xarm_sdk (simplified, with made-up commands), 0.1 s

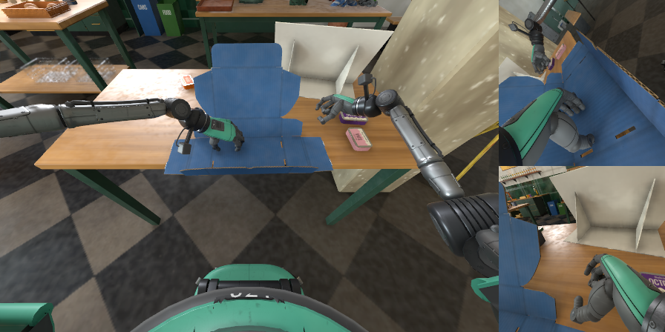R 671 -256 860, 6 70 -71, 99 -10 -1, 28, tips 16 17 107, 16 77 107, 6 43 74, -10 40 66, -21 39 59. L 539 76 819, 24 -1 -97, -7 100 -2, 51, tips 15 -13 124, 21 -79 126, 4 -79 126, -12 -80 121, -28 -82 109. Base. Head 0 46. Camera 141 0 1263, 58 0 -81, 0 -100 0
right.set_servo_cartesian([671.2, -255.8, 859.8, -179.3, -45.0, 83.8])
right.set_gripper_position(248)
right.move_thumb(15.8, 17.2, 107.0)
right.move_index(16.0, 77.0, 107.5)
right.move_middle(6.1, 43.5, 74.4)
right.move_ring(-10.0, 40.1, 66.0)
right.move_little(-21.0, 39.3, 59.4)
left.set_servo_cartesian([538.8, 76.4, 818.7, -178.6, 13.6, -175.8])
left.set_gripper_position(455)
left.move_thumb(14.6, -12.5, 124.4)
left.move_index(21.1, -78.7, 125.6)
left.move_middle(4.0, -79.1, 125.6)
left.move_ring(-12.0, -79.8, 121.4)
left.move_little(-27.7, -81.8, 108.9)
base.move(0.0, 0.0, 0.0)
head.move(-0.1, 45.9)

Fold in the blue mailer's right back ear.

right.set_servo_cartesian([710.0, -240.3, 829.7, -179.6, -44.7, 83.4])
right.set_gripper_position(246)
right.move_thumb(15.8, 16.5, 107.6)
right.move_index(15.9, 77.1, 107.2)
right.move_middle(6.1, 43.4, 74.1)
right.move_ring(-9.9, 40.0, 65.9)
right.move_little(-20.8, 38.8, 58.6)
left.set_servo_cartesian([538.4, 79.3, 808.9, -179.7, 13.2, -176.1])
left.set_gripper_position(464)
left.move_thumb(14.6, -11.2, 124.5)
left.move_index(22.1, -78.1, 126.1)
left.move_middle(3.5, -78.4, 125.6)
base.move(0.0, -0.1, 0.0)
